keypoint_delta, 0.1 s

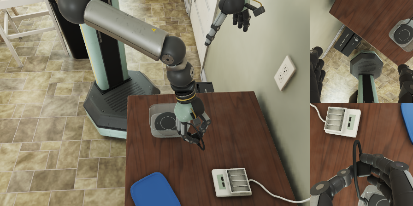R 134 694 384, 27 90 -35, -94 16 -31, 20, tips 0 -16 144, 23 8 143, 0 22 148, -23 17 146. L 230 488 653, 0 100 0, -81 0 -59, 126, tips 0 76 145, 23 -74 147, 0 -74 147, -23 -74 147. Camera 813, 0 80 60, 100 0 0

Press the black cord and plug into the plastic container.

R493497501475506494501504517t500518492i500498499m500484495r500489496 L500500500500500500500500500
